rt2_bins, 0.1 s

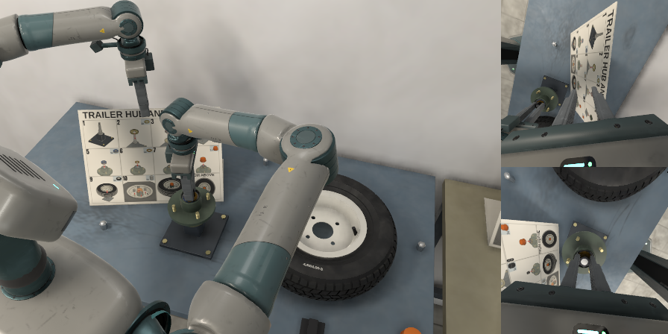R 535 111 184, 0 0 -100, -90 -44 1, 23. L 637 317 322, -1 0 -100, 73 68 0, 37. Base. Camera -66 -404 1086, 61 33 -72, 49 -87 1

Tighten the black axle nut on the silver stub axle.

0 128 128 128 128 128 86 254 128 128 128 128 128 128 182 128 128 128
